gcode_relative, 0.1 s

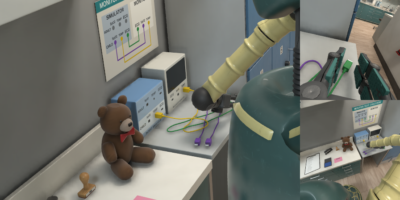R 833 -415 58, 37 -83 -41, -91 -41 0, 32. Base. Camera -629 703 905, 81 -42 -41, -50 -86 -10

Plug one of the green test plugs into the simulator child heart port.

G91 G1 X0.0 Y-0.4 Z0.1 A-0.1 B-0.2 C-0.3 S32.0
